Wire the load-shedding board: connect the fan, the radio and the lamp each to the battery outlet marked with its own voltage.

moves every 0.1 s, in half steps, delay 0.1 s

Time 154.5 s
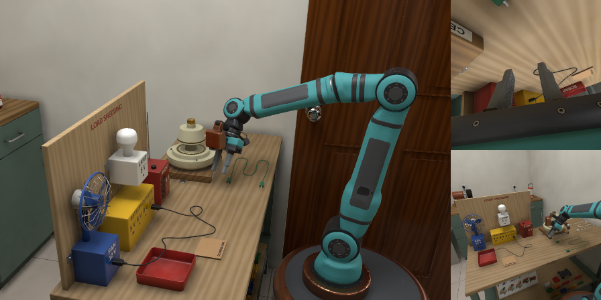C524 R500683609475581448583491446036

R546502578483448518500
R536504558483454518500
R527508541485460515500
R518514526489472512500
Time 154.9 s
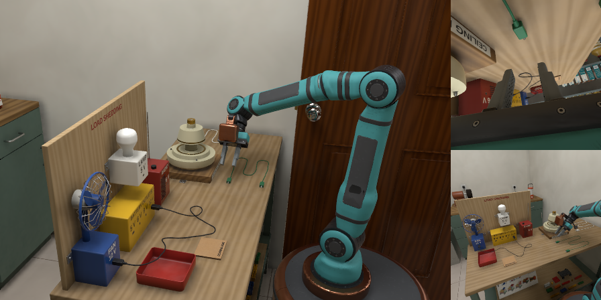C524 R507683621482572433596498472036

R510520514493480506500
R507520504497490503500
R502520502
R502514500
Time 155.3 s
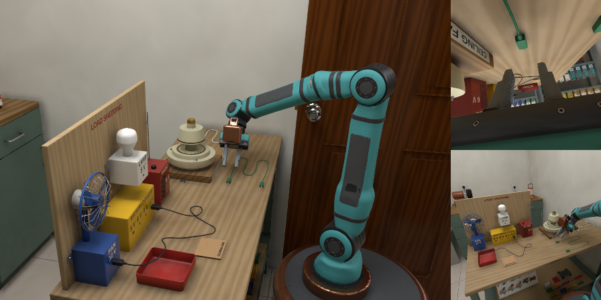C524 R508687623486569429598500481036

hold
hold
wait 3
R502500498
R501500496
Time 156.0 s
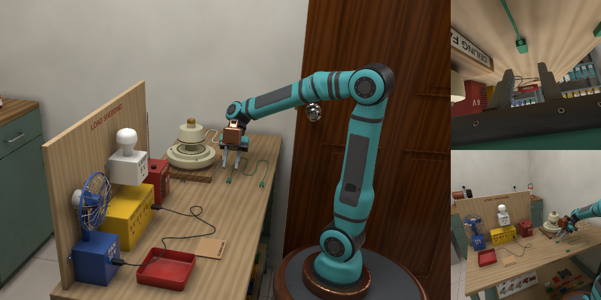C524 R508688623486569429598500481036

hold
hold
hold
R501510496
R500524490
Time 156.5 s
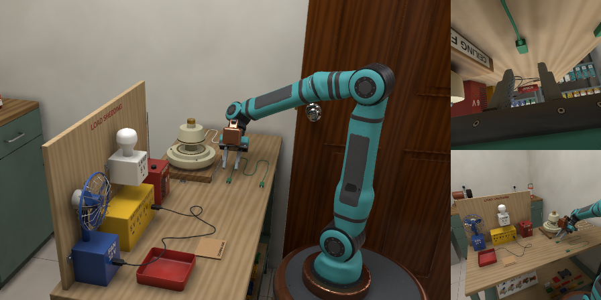C524 R508688623486569429598500481036

R500536488500502500500
R500538488
R500534492
R501530494
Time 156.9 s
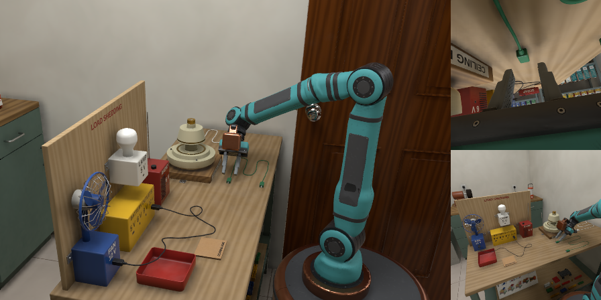C524 R508695621486569429598500480036

R500520498
R500512498
hold
R502502498
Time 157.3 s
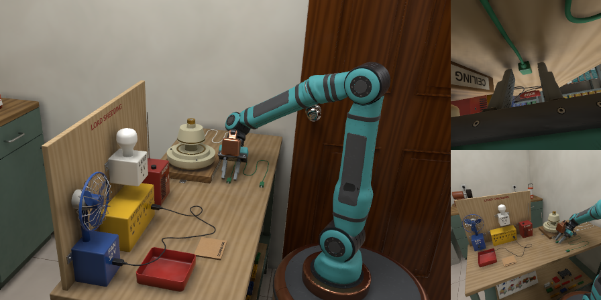C524 R508699621485569429598500480036

hold
R502498500500500500464
hold
hold
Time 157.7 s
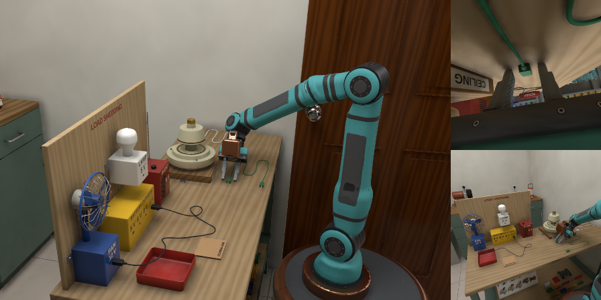C524 R508699621485569429598500480017

hold
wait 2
R502492500504500499500
R502484500508500498500
R502466502518500496500
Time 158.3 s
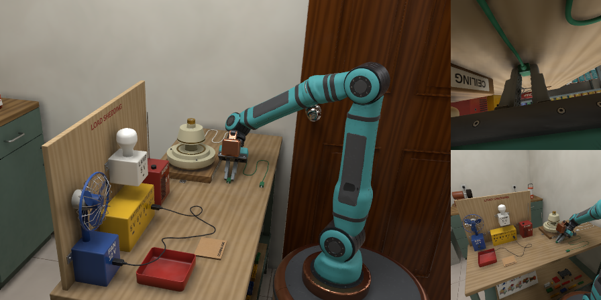C524 R508698621486570430598500480015

R501452504525502495500
R500442502533508493500
R498444498535516491500
R493460489530530487500
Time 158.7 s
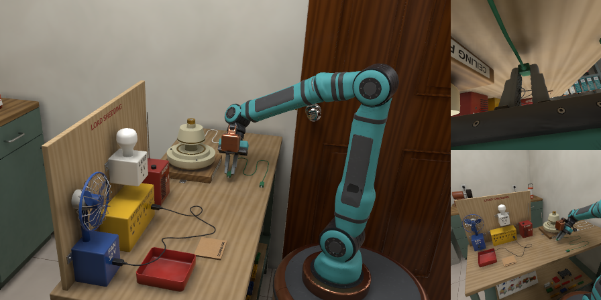C524 R508692621487579440598499478015

R487478481522542488500
R477490467518552490500
R472494455514558492500
R465496442513560494500
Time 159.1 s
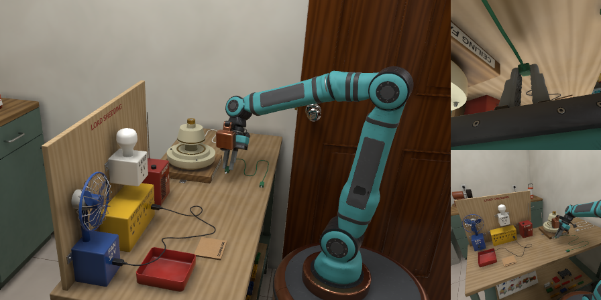C524 R505686617481589459588497452015

R458496434510562496500
R449496428508562501500
R441496427506564503500
R435494426505562507500
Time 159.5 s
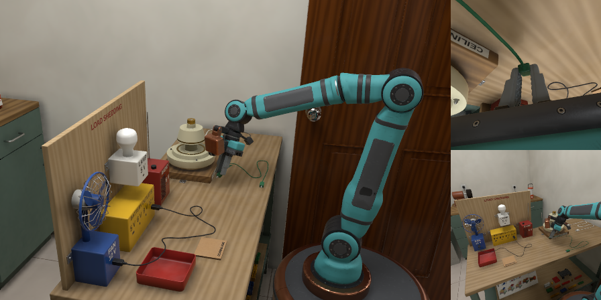C524 R496686606471592475563499422015

R432496430502562507500
R434494435501562510500
R437494442501562512500
R445494451499562515500
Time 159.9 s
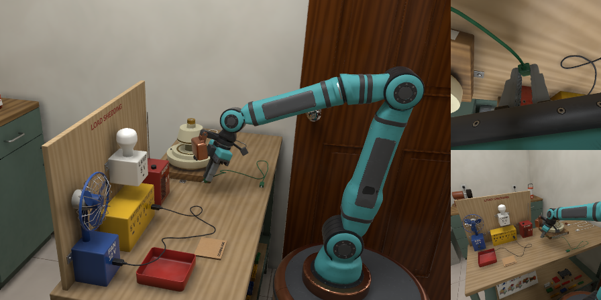C524 R484686594460591491528503404015

R452496460498560518500
R458498472495554523500
R461502484497546528500
R458508496499534532500
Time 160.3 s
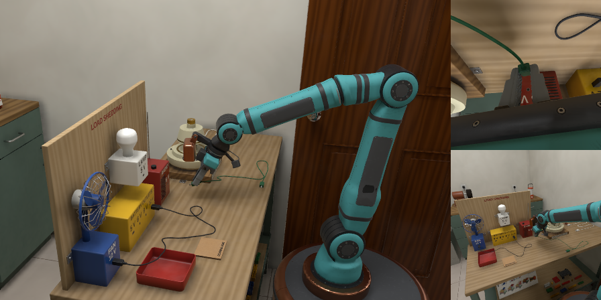C524 R475685587449586506493502400015

R454512501502522534500
R456514505504512534500
R464514505504504530500
R477510505502500520500
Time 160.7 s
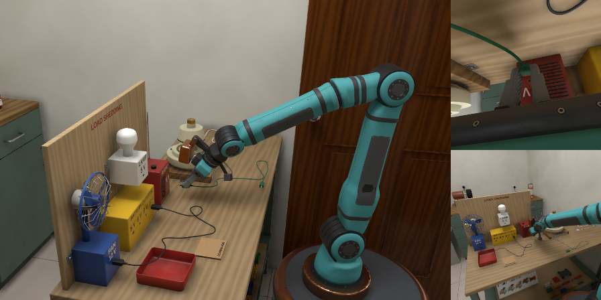C524 R467688587435574515479500402015

R488506503503500512500
hold
R500498500500500502500
hold
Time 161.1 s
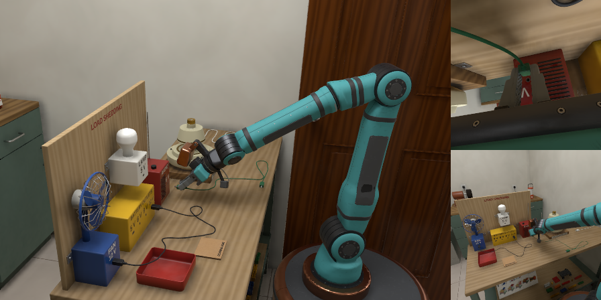C524 R464689588429569515479500402015

hold
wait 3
R502496502
hold
hold
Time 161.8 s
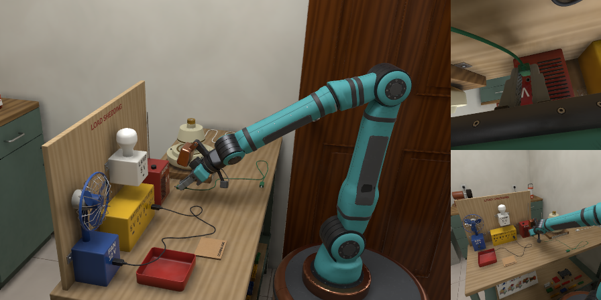C524 R464689588429569515479500402015

R500498502
hold
hold
R495494503
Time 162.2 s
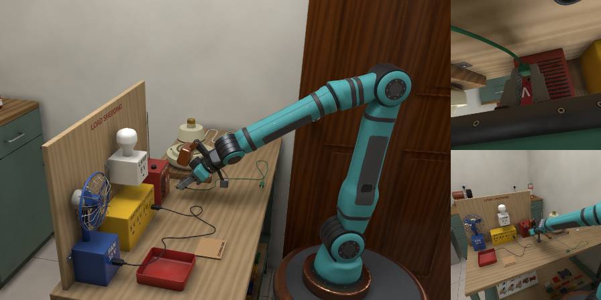C524 R464689588429569515479500402015

R487490507
R480490510
R480492510
R481496508
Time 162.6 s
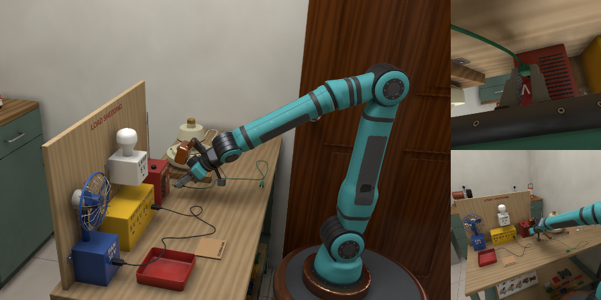C524 R461688590429569515479500402015

R485496505
R486496503
R488496503
R488498503
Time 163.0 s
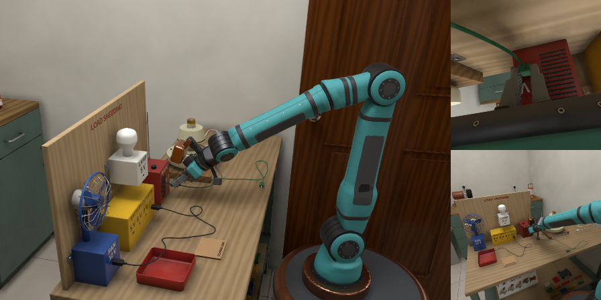C524 R458688590429569515479500402015

R487498505
R483498506
R479498507
R477498505
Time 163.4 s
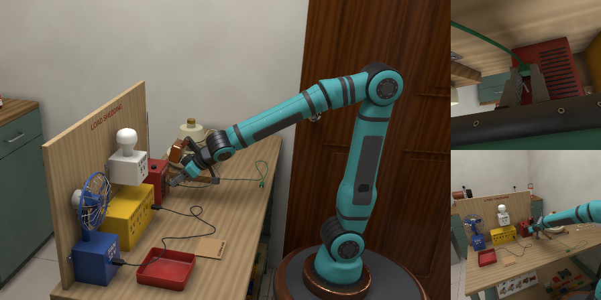C524 R457688591430570515479500402015

R475498505
hold
hold
R491498504
R498498502
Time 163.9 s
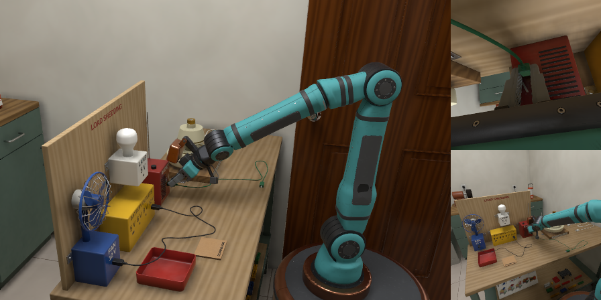C524 R456688591431570515479500402015

R502498502
R504498501
hold
R504496501
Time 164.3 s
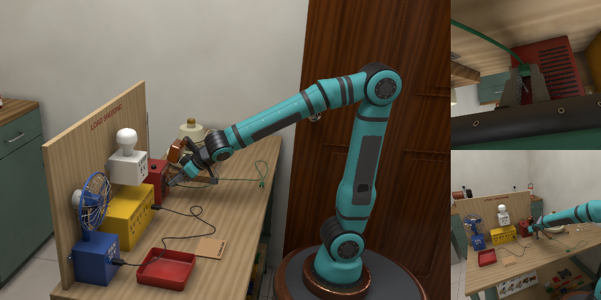C524 R456688591430569515479500402015

hold
hold
R504496501500500500521
hold
hold
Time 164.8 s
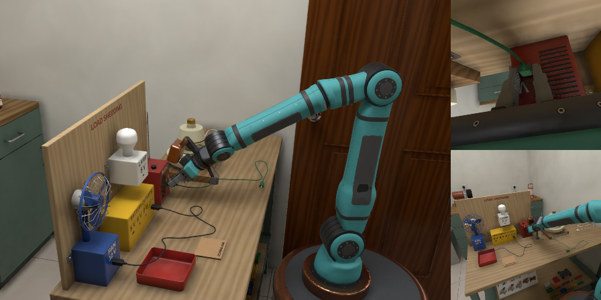C524 R456688591430569515479500402036

hold
R504498499
R508494498499500496500
R520484498497500488500
R538470494495500478500
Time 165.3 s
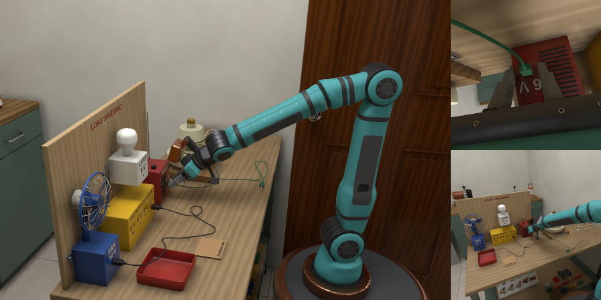C524 R457687591431570515479500402036

R552462493494496471500
R561460491494488464500
R562470495495476466500
R559482501497462472500
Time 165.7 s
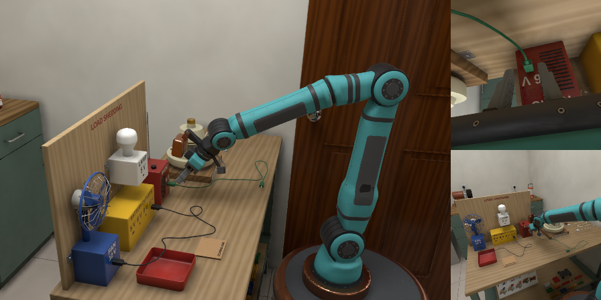C524 R466681589444582510483500401036

R565492513495450479500
R574500524495442484500
R590504534494438488500
R607504542493436493500
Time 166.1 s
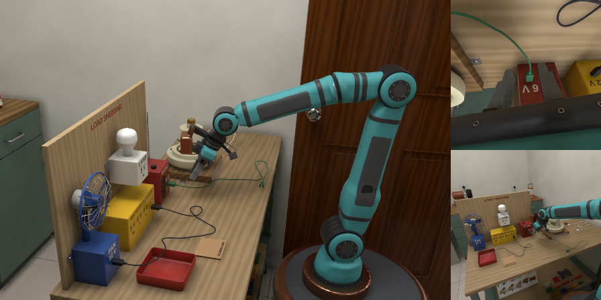C524 R478681592455589492514498401036

R621504549491434496500
R632504553490434499500
R637506556490436503500
R638506556488438505500
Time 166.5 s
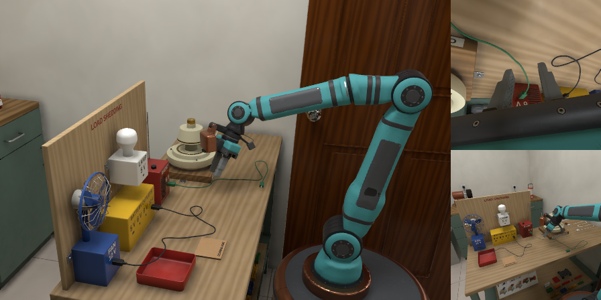C524 R500681601464588470552492415036

R633506556486440510500
R626506552485440511500
R615504547483440514500
R599502538483440517500
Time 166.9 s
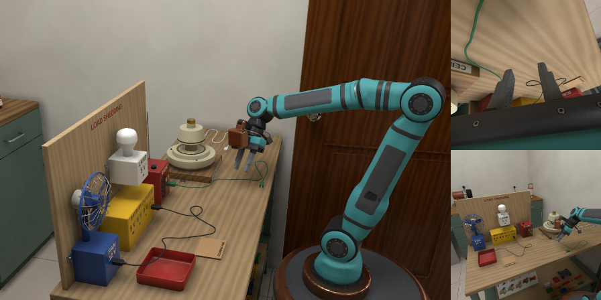C524 R523682610472583451580491440036

R581504530481444518500
R563508523483450518500
R544512516485460515500
R529516509489472510500
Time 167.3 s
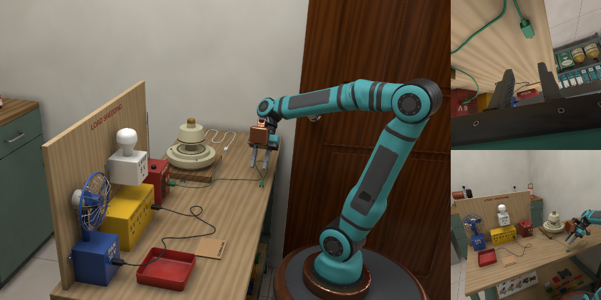C524 R536683616481573434596498470036

R516522504493484504500
R509522502
R504518501500498500500
R504512499
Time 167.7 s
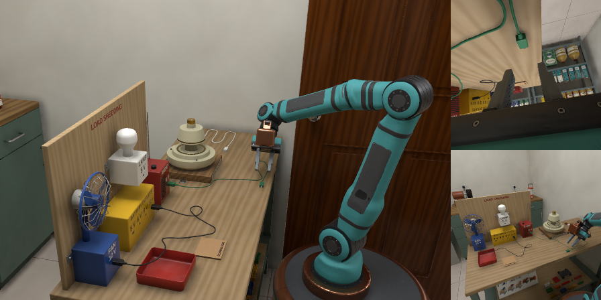C524 R539687617485569429598500480036

R502506500
hold
hold
hold
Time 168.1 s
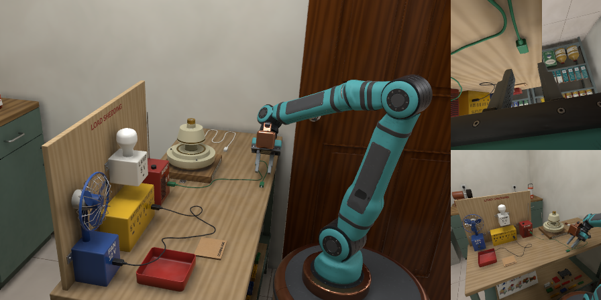C524 R539688617486570430598500480036

R501510496
R500524492
R500536488
R500538488
R502536491
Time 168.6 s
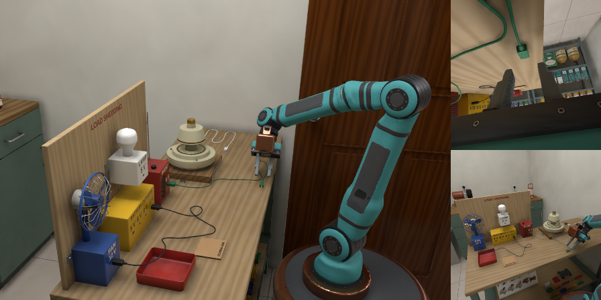C524 R539692616486570430598500480036

R503530495
R502520498
R502512498
R502506498
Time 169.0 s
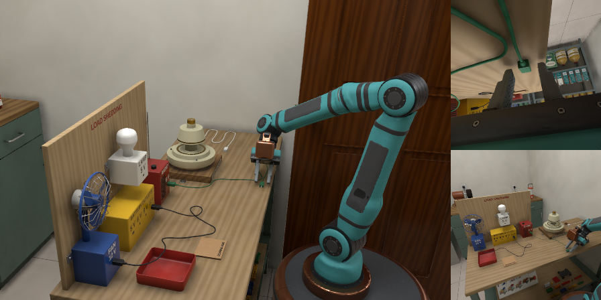C524 R539698614486570430598500480036

R502502500
hold
R500498500500500500464
hold
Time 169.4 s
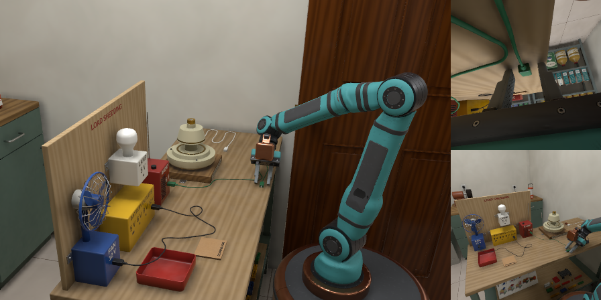C524 R539699614486570430598500480036

hold
hold
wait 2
R502494500502500500500
R502486502508500498500
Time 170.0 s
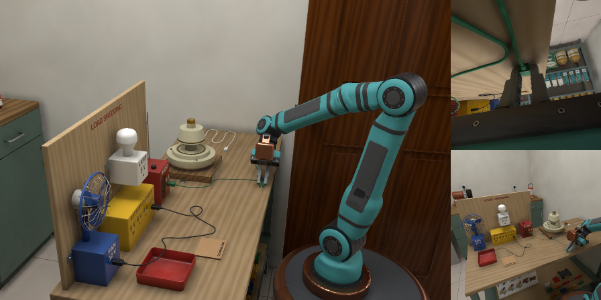C524 R538699614486570430598500480015

R502466502518500496500
R500450502525502495500
R494442493531508492500
R482444481532514489500
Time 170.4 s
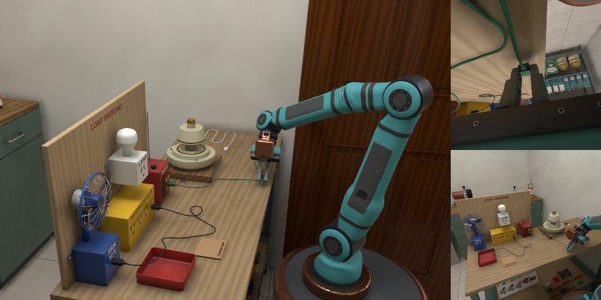C524 R538693615487577438598499479015

R464460457528526490500
R445476435522536490500
R435490419515542494500
R428494413511544494500
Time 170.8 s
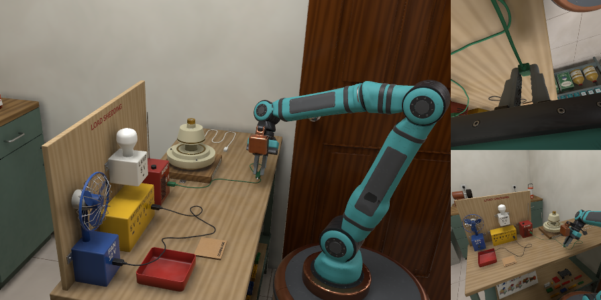C524 R531687607485588455593497463015

R427498408507542497500
R424498407508542498500
R423498404506544499500
R422498403504544499500
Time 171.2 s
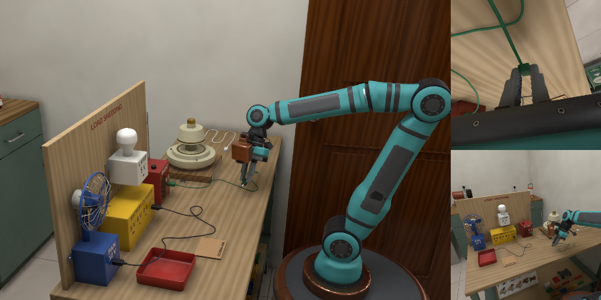C524 R518686590477591466580497440015

R420498402504544502500
R420498400504546502500
R415498394504548504500
R410498389502550504500
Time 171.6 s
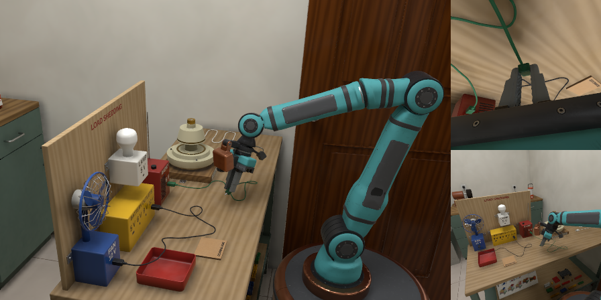C524 R503686573470592477560500420015

R406496382500552507500
R403498380499554509500
R401498376499556511500
R401498376500556513500
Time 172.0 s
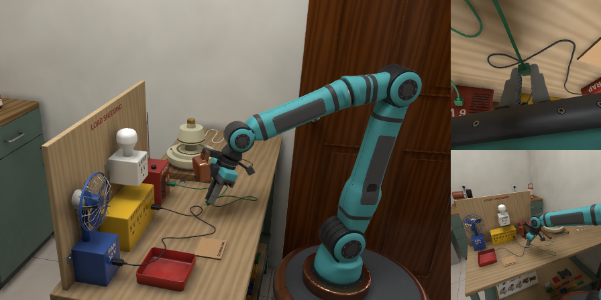C524 R486686552461591490530503405015

R402496378498554514500
R406496388497552518500
R414500406496548524500
R423504429496540528500
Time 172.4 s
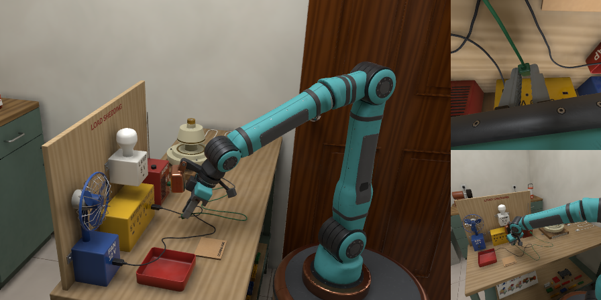C524 R468685531452587504497503400015

R431508459498528532500
R439510480500518534500
R451514496504508532500
R462512504504504528500
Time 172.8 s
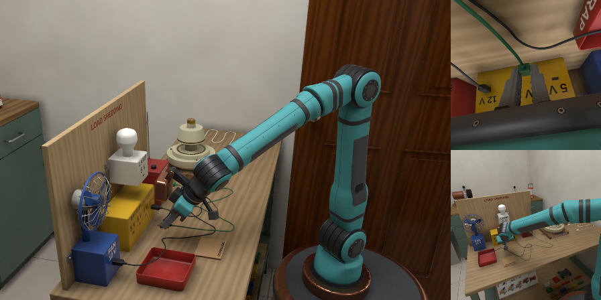C524 R456687524437577513480500402015

R477508507502500520500
R489504504503500512500
R497500503
R500498502500500502500
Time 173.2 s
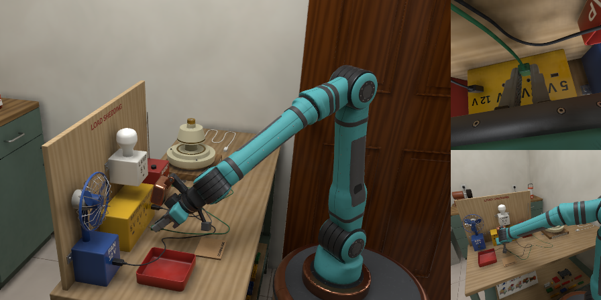C524 R451689524429569515479500402015

hold
R502496502
hold
R500496502
R493492506
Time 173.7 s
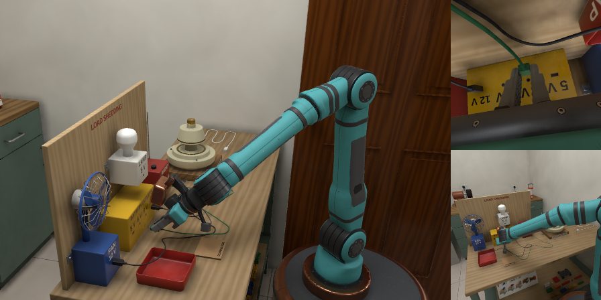C524 R451689524429569515479500402015

R486488511500502500500
R480488512
R478490511
R481494508
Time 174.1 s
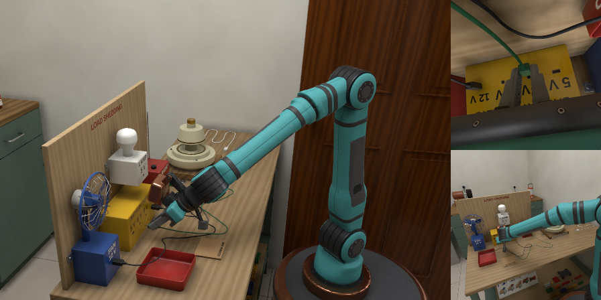C524 R448688526429569515478500402015

R485496505
R489496505
R489496505
R487496505
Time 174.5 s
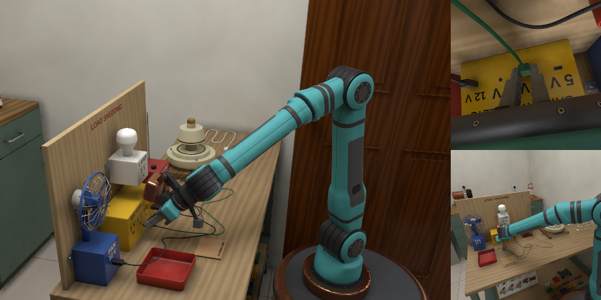C524 R445688526429569516478500402015

R487496505
R483496506
R481496506
R477496507
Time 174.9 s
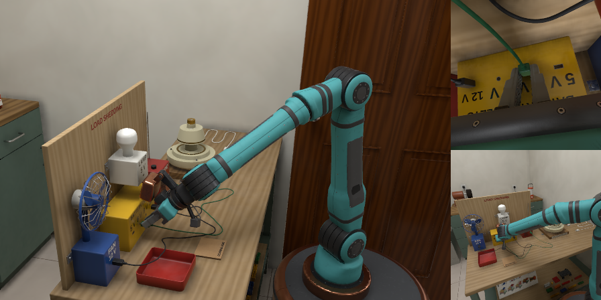C524 R443688527430570515479500402015

R481496506
hold
hold
R493496504
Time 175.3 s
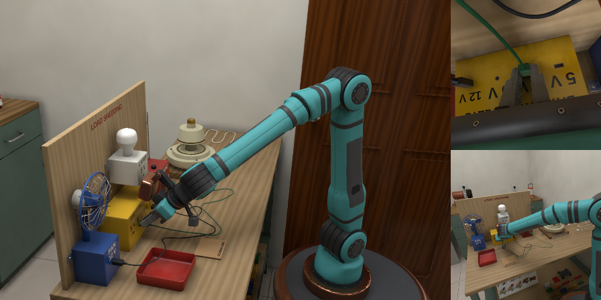C524 R442688527430570515479500402015

R498496502
R502496502
R504496501
hold
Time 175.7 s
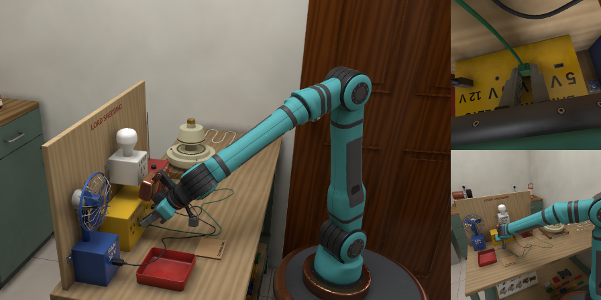C524 R442688527430569515479500402015

hold
R503496503500500500521
hold
hold
